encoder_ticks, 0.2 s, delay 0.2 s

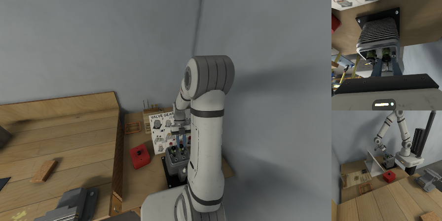R joints 7 21 124 -1 69 -2, 354 -39 204, -56 4 -83, -6 -100 -1, 26. Torso joints 523. Base. Camera 7 132 785, 75 -16 -64, -21 -98 0
2123,2289,3461,2033,2828,2020,26,523,0,0,2048

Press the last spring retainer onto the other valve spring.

2124,2296,3461,2031,2824,2021,36,523,0,0,2048
